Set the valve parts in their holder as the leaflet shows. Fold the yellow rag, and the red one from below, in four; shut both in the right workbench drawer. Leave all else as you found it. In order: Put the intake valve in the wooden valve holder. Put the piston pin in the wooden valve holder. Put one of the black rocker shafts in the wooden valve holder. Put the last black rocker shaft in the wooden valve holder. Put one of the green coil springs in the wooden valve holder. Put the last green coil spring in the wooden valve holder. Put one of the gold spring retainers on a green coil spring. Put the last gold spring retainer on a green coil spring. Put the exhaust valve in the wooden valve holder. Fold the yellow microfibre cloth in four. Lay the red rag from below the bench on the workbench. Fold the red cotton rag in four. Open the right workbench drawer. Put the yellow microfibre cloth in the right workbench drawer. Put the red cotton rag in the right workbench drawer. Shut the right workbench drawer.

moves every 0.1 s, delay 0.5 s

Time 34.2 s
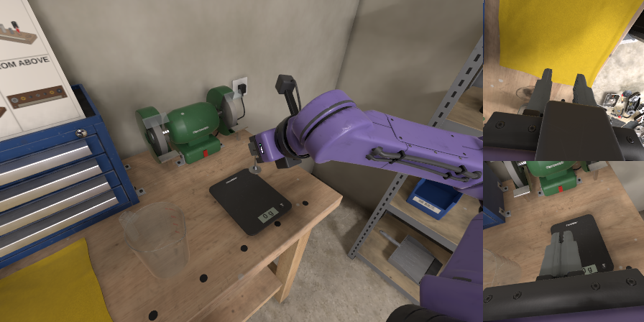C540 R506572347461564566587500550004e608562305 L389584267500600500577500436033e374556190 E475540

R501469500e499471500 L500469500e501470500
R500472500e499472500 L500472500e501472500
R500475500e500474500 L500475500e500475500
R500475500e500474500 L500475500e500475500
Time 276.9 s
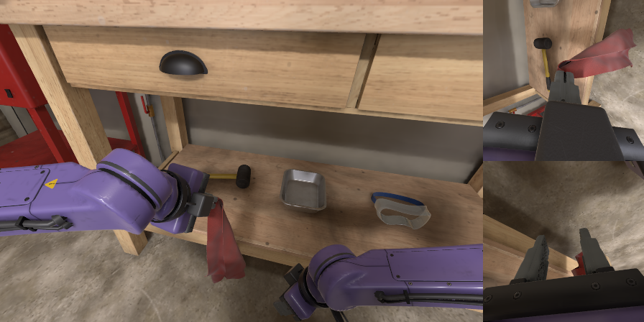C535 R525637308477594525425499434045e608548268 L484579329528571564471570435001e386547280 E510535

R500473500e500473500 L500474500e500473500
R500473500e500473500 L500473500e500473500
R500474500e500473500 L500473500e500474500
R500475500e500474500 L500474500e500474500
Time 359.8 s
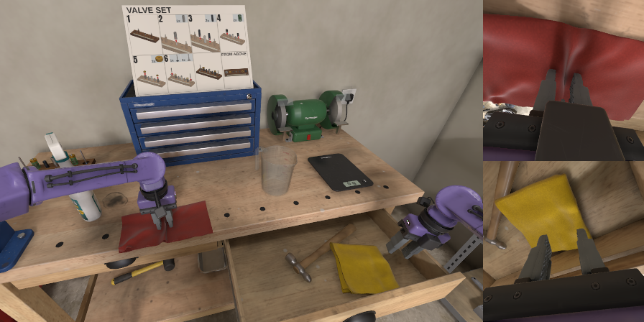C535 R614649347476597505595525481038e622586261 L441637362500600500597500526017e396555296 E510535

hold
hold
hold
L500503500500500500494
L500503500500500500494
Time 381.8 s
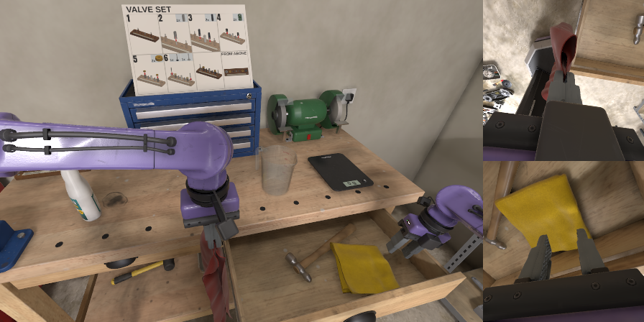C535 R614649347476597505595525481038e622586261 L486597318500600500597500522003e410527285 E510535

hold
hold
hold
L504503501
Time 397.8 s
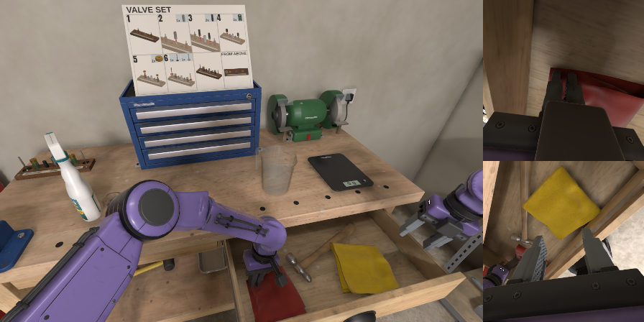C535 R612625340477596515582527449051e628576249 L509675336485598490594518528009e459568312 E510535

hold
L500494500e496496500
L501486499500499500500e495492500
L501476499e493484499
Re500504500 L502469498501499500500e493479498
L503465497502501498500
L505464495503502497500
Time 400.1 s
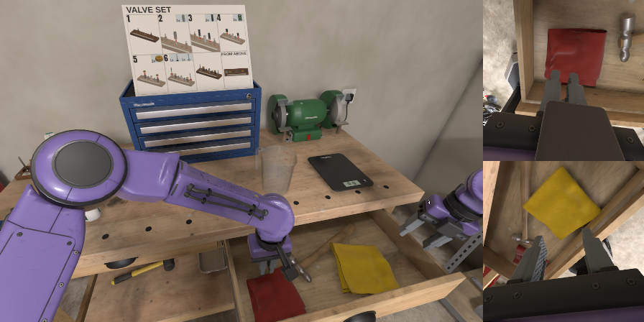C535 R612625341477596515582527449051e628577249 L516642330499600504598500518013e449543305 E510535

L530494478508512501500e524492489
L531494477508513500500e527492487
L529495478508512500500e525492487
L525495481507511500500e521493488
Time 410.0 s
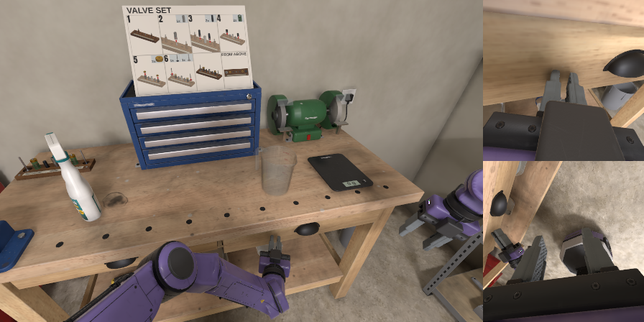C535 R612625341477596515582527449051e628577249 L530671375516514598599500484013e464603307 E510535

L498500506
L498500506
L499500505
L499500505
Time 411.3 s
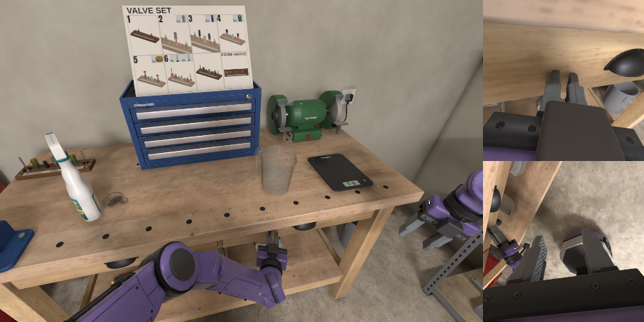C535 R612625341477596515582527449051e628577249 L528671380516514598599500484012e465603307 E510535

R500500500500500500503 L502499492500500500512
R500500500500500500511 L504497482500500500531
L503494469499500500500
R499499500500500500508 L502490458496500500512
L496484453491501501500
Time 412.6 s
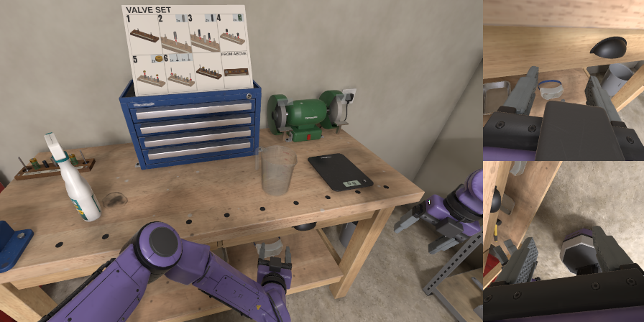C535 R612625340477596515582527449078e628577248 L527664359517528595598500483069e455593312 E510535

L492487479492501502500
L495493488495500501500
hold
L499499498
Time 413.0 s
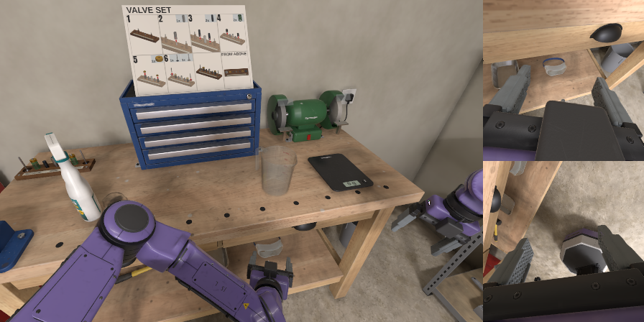C535 R612625340477596514582527449092e628577249 L521655344518547587598500480090e444583315 E510535

hold
hold
hold
hold
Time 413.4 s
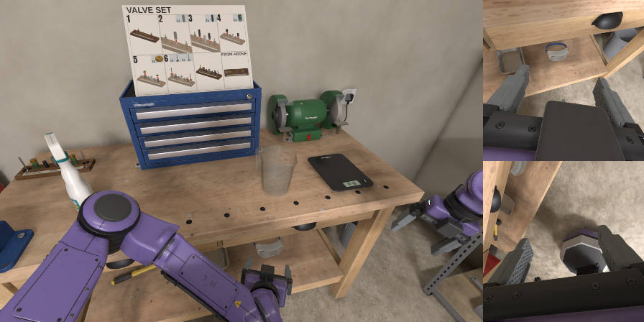C535 R612625341477596514582527449092e628577249 L518650336517557581598500479094e439578315 E510535

hold
hold
hold
hold
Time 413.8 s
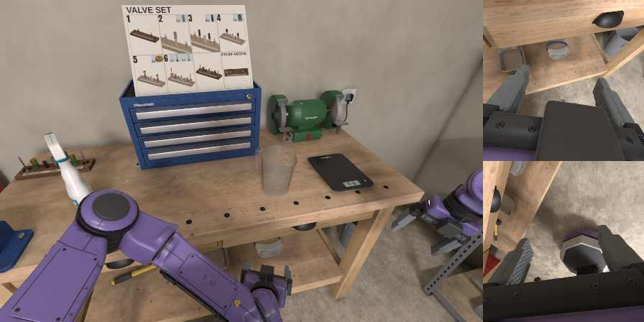C535 R612625340477596514582527449092e628577249 L518650336517557580598500479094e439578315 E510535

hold
hold
hold
hold
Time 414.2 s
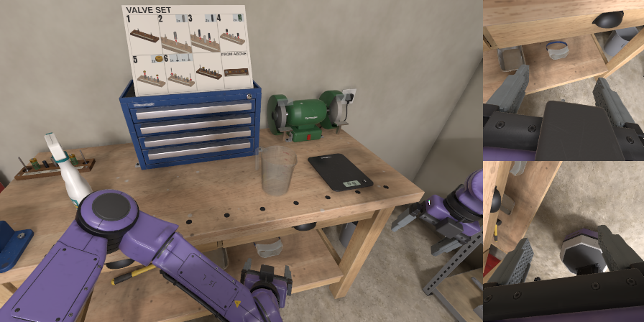C535 R612625340477596514582527449092e628577249 L518650336517557580598500479094e439578315 E510535

done
